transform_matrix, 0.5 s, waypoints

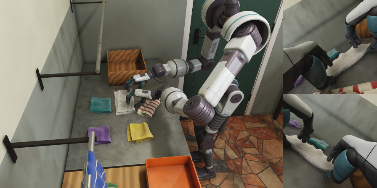R 606 -120 836, 53 10 -84, 82 16 54, 32, tips 21 31 154, 30 82 155, 6 83 154. L 606 29 835, 53 -11 -84, -82 20 -54, 36, tips 21 -31 153, 30 -87 155, 6 -86 154. Base. Camera 666 1351 1913, -7 -79 -60, -100 10 -1
right matrix: -0.187 0.825 0.534 0.606 0.982 0.160 0.096 -0.120 -0.006 0.542 -0.840 0.836; gripper: 0.032; thumb: 0.021 0.031 0.154; index: 0.030 0.082 0.155; middle: 0.006 0.083 0.154
left matrix: -0.235 -0.818 0.526 0.606 -0.972 0.205 -0.115 0.029 -0.014 -0.538 -0.843 0.835; gripper: 0.036; thumb: 0.021 -0.031 0.153; index: 0.030 -0.087 0.155; middle: 0.006 -0.086 0.154
base: 0.000 0.000 0.000

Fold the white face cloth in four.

right matrix: -0.187 0.830 0.525 0.593 0.982 0.160 0.097 -0.120 -0.003 0.534 -0.845 0.841; gripper: 0.046; thumb: 0.021 0.024 0.153; index: 0.030 0.090 0.155; middle: 0.006 0.091 0.155
left matrix: -0.235 -0.823 0.517 0.593 -0.972 0.206 -0.114 0.027 -0.013 -0.529 -0.848 0.842; gripper: 0.046; thumb: 0.021 -0.024 0.153; index: 0.030 -0.090 0.154; middle: 0.006 -0.091 0.154
